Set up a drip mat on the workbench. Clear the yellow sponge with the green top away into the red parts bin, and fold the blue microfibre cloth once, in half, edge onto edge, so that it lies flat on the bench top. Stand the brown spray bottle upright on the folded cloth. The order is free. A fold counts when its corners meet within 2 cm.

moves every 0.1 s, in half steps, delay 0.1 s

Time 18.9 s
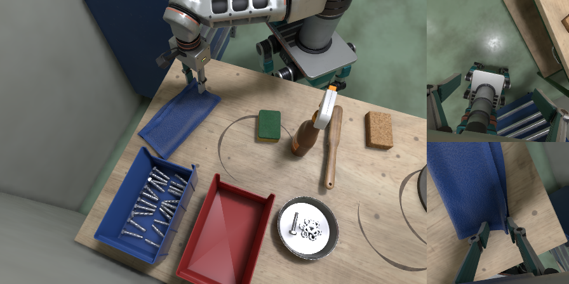C566 R478671373500600500424500564040e562598384 L654616418500600500409500459144e726563459

R485498511
R472498523
R459498533
R455500538
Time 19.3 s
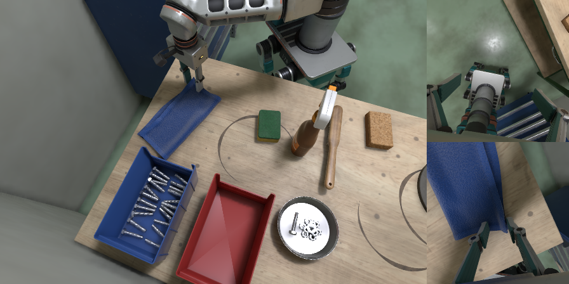C566 R475671376500600500424500564040e560598384 L654616418500600500409500459144e726563459

R459506533
R467512526
R480512517
R489500509
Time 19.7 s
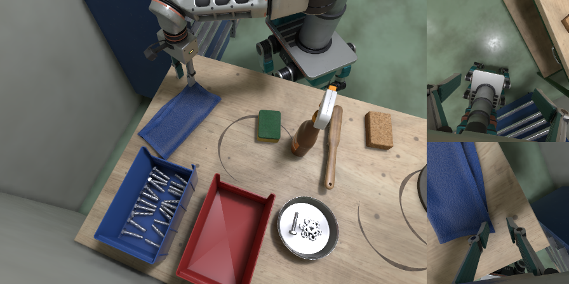C566 R469672381500600500424500565040e553598384 L654616418500600500409500459144e726563459

R498464501
R503426494501498502500
R504400479507488512500
R501396467514480520500
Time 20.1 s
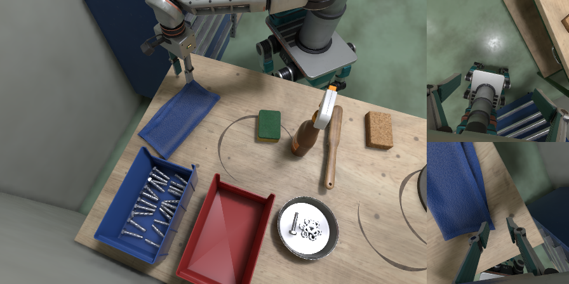C566 R468665381500600500423500564040e552595384 L654616418500600500409500459144e726563459

R498426469514482520500
R498460480
hold
R499498498
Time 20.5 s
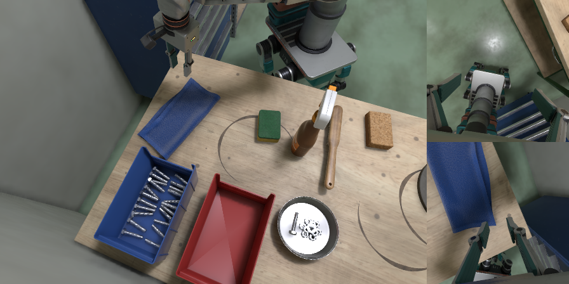C566 R468653377490599507418488557040e558590384 L654616418500600500409500459144e726563459

hold
hold
R493484476514482515540
R483466452525466532540
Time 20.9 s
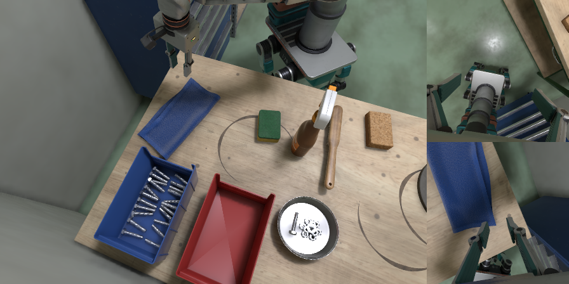C566 R468653376490599507418488556040e559590384 L654616418500600500409500459144e726563459

R482452429536452546540
R483448424539450551528
R484448421540450553500
R486446420540450553500
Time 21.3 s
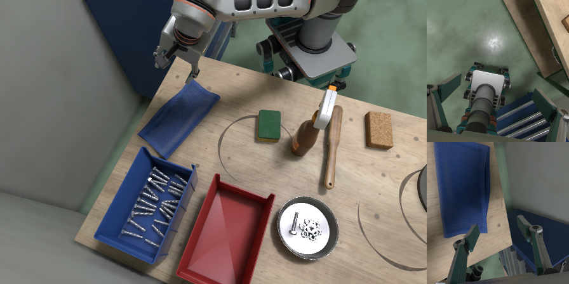C566 R465645366462590520414458528088e566597384 L654616418500600500409500459144e726563459

R487446418540452553500
R490444416543452554500
R490444416543454554500
R492444414543454554500
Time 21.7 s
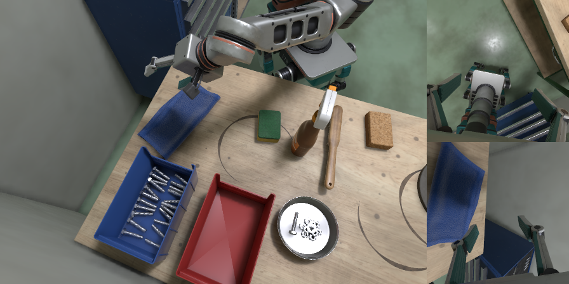C566 R463636352431568525428431491088e573609385 L654616418500600500409500459144e726563459

R493444413544456555500
R496444410546458554500
R498444409547460556500
R499444408547460556500
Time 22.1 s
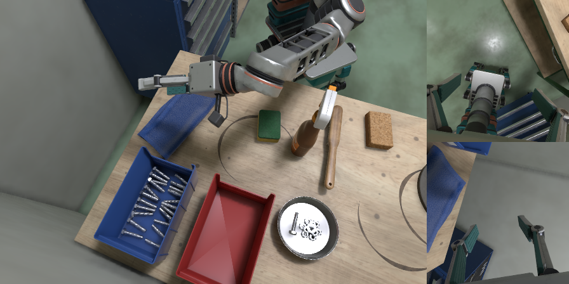C566 R462626337409537519458420456088e575621387 L654616418500600500409500459144e726563459

R501444407547460556500
R504442407548462558500
R507444405548464558500
R509444404549466560500
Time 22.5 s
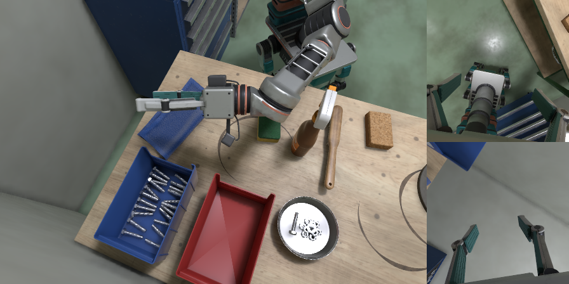C566 R462617322400502503496429430088e572631389 L654616418500600500409500459144e726563459

R513446404549466560500
R514446406549468560500
R517448407547468561500
R518448408547470561500
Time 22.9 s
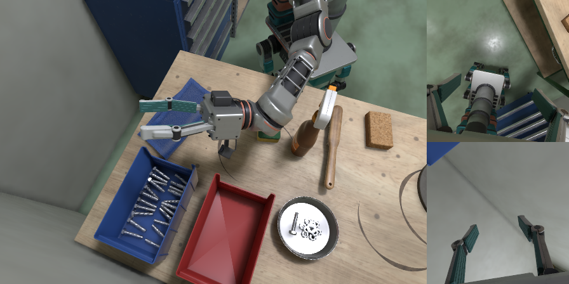C566 R464607305406471481531457415088e564640392 L654616418500600500409500459144e726563459

R522454411550472561500
R524456414550474561500
R529464418551474563500
R529472427549476560500
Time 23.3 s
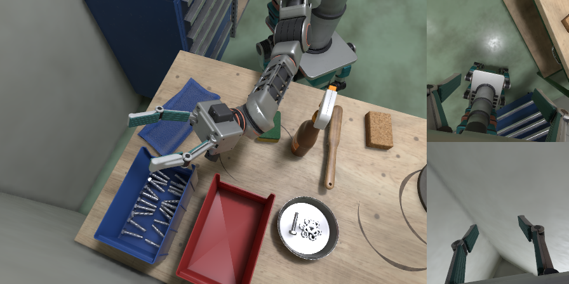C566 R467599290425451456552497415088e552645395 L654616418500600500409500459144e726563459

R522484450534482543500
R513492474
hold
hold
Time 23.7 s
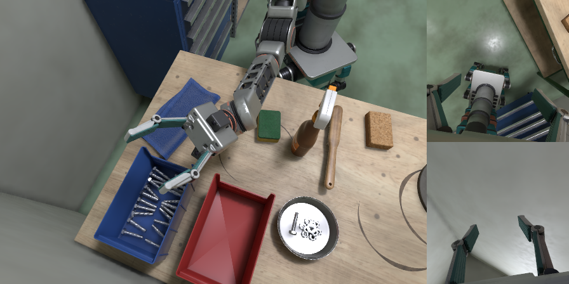C566 R471597282442445440557525422088e542648398 L654616418500600500409500459144e726563459

hold
R498498501500500500500
R506498490509496511500
R520496470524492530500
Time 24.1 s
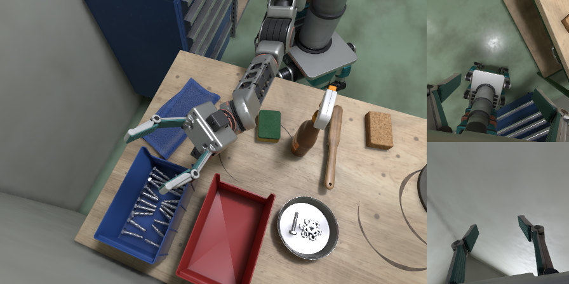C566 R471597282442445439558525422088e541648398 L654616418500600500409500459144e726563459

R534502455540486548500
R542510450549484560500
R549522453552484562500
R556530461552484562500
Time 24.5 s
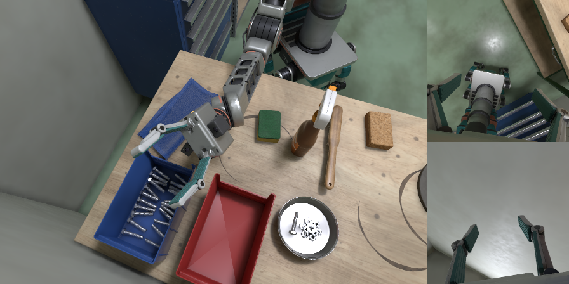C566 R476597275461448424552556435088e532649401 L654616418500600500409500459144e726563459

R561538469553486564500
R566548478553486564500
R569554487553486566500
R573560499552486565500
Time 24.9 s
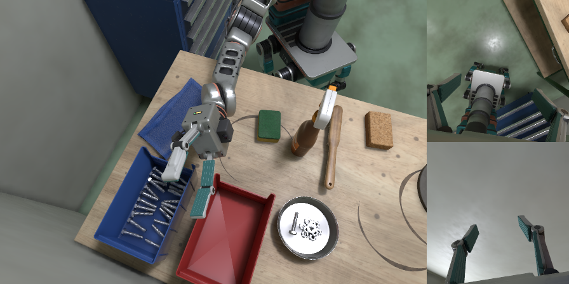C566 R486603270484464408529587461088e517648409 L654616418500600500409500459144e726563459

R577566508551486567500
R578570519550488566500e403434552
R578574531549486568500e410422548
R580576541549486568500e417410544
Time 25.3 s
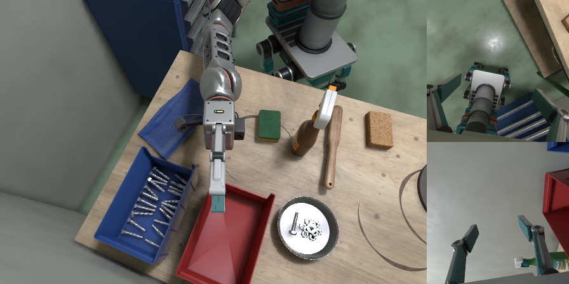C566 R499614271499489401495599489088e500640417 L654616418500600500409500459144e726563459

R576578555548484569500e420394542
R574580568547484568500e428382540
R570580584545482569500e437374539
R565578599545480569500
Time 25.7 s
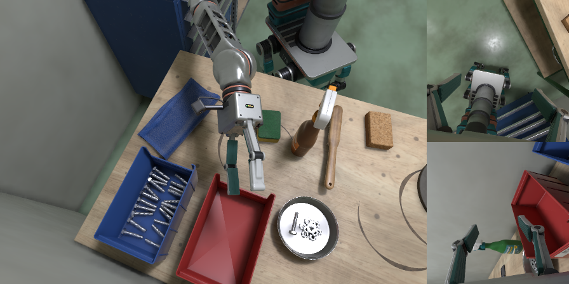C566 R512627280505517402457589513088e488626424 L654616418500600500409500459144e726563459

R559578614547478568500
R558574626546476566500
R555570637545474564500
R550566645544472563500
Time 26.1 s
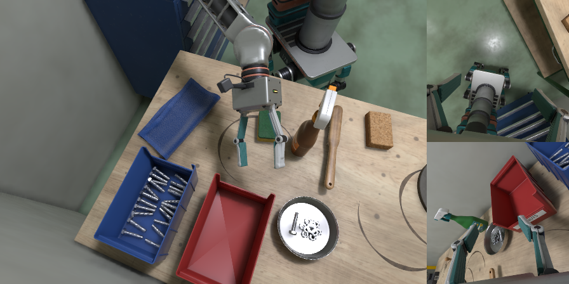C566 R522640298504544410424560526088e480604430 L654616418500600500409500459144e726563459

R547560651544470560500
R546554654542470556500
R545550657542468552500e526382517
R545548657541468550500
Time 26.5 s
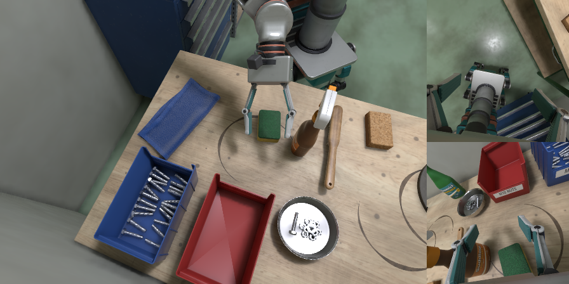C566 R530650323499564424405524522088e481580434 L654616418500600500409500459144e726563459

R536538629535472540500
R522522582
hold
hold
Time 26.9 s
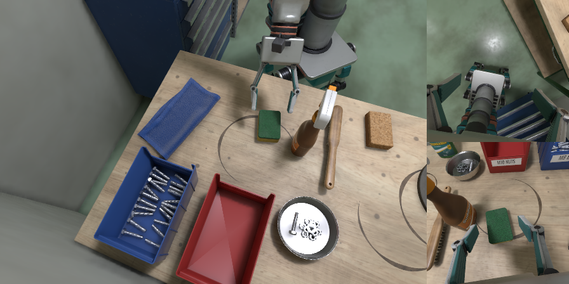C566 R535656343493576435401500511088e485566436 L654616418500600500409500459144e726563459

hold
hold
hold
R502500499
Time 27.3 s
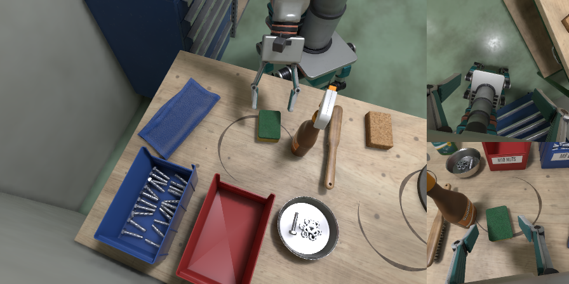C566 R535656343494577436401500510088e486565436 L654616418500600500409500459144e726563459

R500514493
R501538481
R500558472
R498568469
R499564470
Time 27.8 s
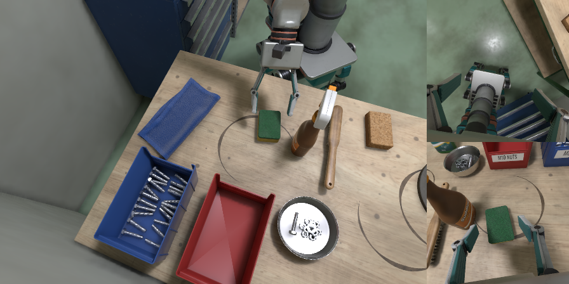C566 R535660341494577436401500510088e485570433 L654616418500600500409500459144e726563459

R499558475
R499544482
R497526488
hold
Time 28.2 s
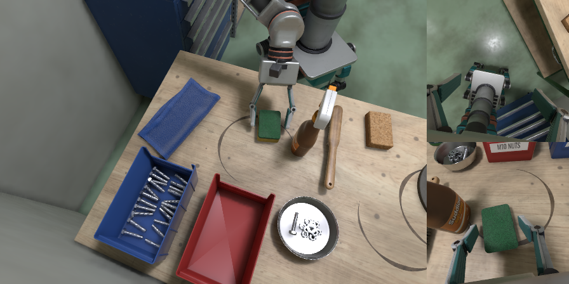C566 R535671336494577436401500510088e483583429 L654616418500600500409500459144e726563459

hold
hold
hold
R500502500501500502460
R501500502501500502460
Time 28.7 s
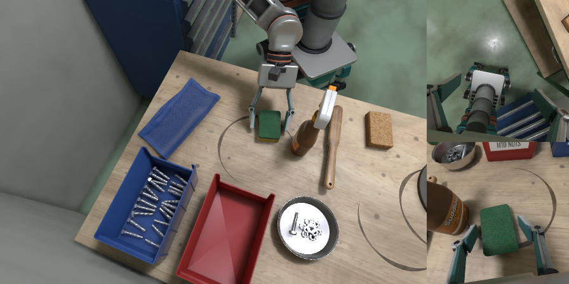C566 R535672336494577436401500510088e483585429 L654616418500600500409500459144e726563459

R501500502500500500460
R500500500500500500460
R500500500500500500472
hold
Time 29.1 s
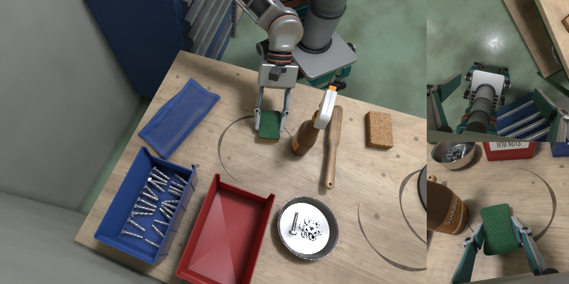C566 R535672336494577436401500510051e483585429 L654616418500600500409500459144e726563459

R500496500
R500464500
R497426495497500499496
R488402475491498501500
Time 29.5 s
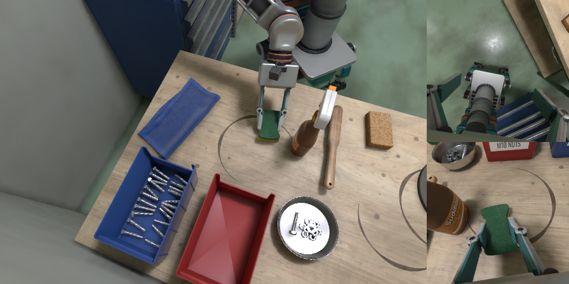C566 R535671336493577436401500510043e483583429 L654616418500600500409500459144e726563459

R473404451483496503500
R455432415472494507500
R443462387459494510500e476572502
R447482385458496511500e473614493
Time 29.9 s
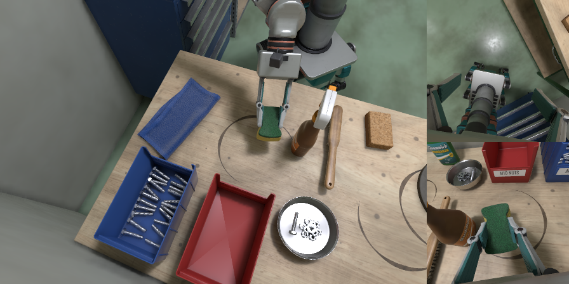C566 R531655329494571430400499508042e484573432 L654616418500600500409500459144e726563459

R455488395459498513500e476638491
R461484405464502514500e482674497
R461482414471508514500e496706498
R464478419478512513500
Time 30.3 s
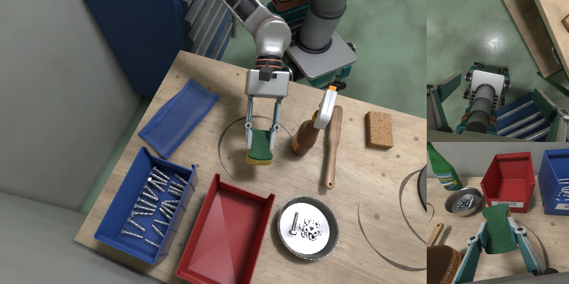C566 R523652311491554416400494507042e480594431 L654616418500600500409500459144e726563459

R465476421484518512500
R468466417489522509500e576658448
R471458410499526505500e607634421
R472454408511530496500e630600398
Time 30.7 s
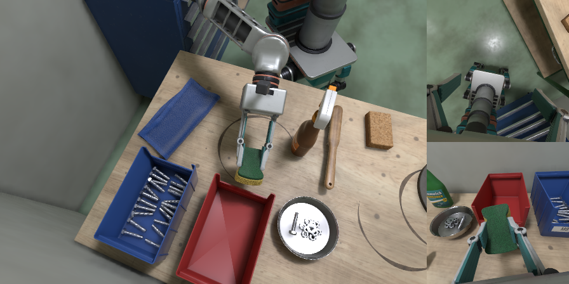C566 R516648297480544412402488516042e486624427 L654616418500600500409500459144e726563459

R475452410522528487500e649554378
R481456423533524476500e657514376
R485460439537520469500e656472379
R490470455536514467500e636440395
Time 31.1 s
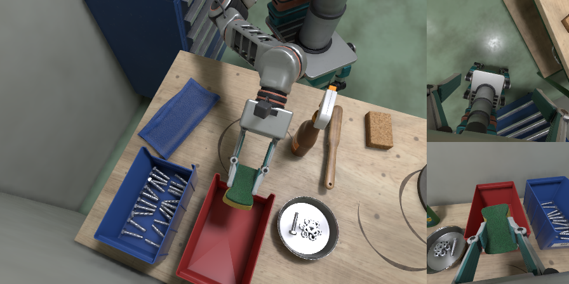C566 R510640282469554422405491531042e508637408 L654616418500600500409500459144e726563459

R501482474525508476500e588444432
R505492488e545468467
hold
hold
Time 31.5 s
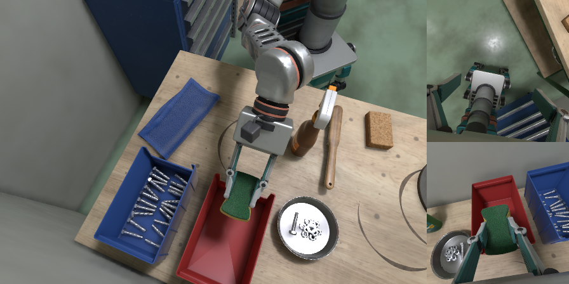C566 R509636276475571434407500536042e525629395 L654616418500600500409500459144e726563459

hold
R494536482
R489572465
R484604456
